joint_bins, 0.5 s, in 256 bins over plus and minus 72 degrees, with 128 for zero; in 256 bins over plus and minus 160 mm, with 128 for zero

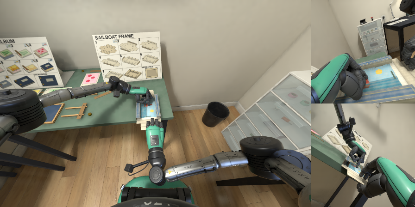R joints 52 25 -108 113 -50 -94 103, 399 32 6, 73 8 -67, 67 6 74, 18, tips 15 30 124, 21 63 125, 4 63 125, -13 63 122, -27 64 110. L joints 81 34 -99 63 -24 53 104, 543 48 12, -24 -43 -87, -30 88 -35, 0, tips 21 -44 80, 18 -45 123, 6 -44 74, -10 -40 66, -22 -39 60. Torso joints 208. Base. Head 1 41. Camera 156 1 490, 63 1 -77, 1 -100 0

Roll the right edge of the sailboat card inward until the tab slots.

128 128 126 128 126 126 129 9 128 130 128 128 121 128 128 122 128 128 121 128 128 121 128 127 127 128 125 128 129 127 0 128 128 128 127 127 129 128 128 128 128 128 128 128 128 128 128 128 128 128 128 128
